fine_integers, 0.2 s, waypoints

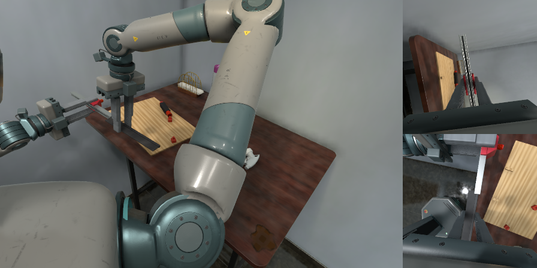R 509 -127 140, -3 12 -99, 62 -78 -12, 28. L 672 -25 135, 63 -78 0, 0 0 100, 27. Base. Camera -111 -198 565, 76 -24 -60, -25 -97 7
50867,-12740,13994,-28494,-9840,-103,2837,67218,-2499,13467,15088,5273,5301,2745,0,0,0

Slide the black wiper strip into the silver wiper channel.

51054,-12601,14016,-28501,-9837,-83,1838,67168,-2527,13522,15065,5285,5245,1742,-9,-4,-1
